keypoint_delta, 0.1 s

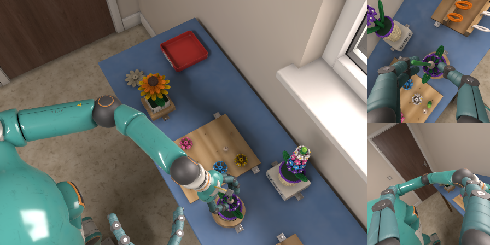R -121 797 196, -22 7 97, 89 43 17, 126, tips 0 -75 146, 12 74 147, -12 74 147. L 76 1083 323, 52 85 -5, -46 23 -86, 37, tips 0 27 146, 12 -26 147, -12 -26 147. Base. Camera 2014, -5 88 47, 100 5 0

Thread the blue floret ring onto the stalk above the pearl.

R500500500 L480492520494503484507496516t500509500i500491500m500491500 B500500500
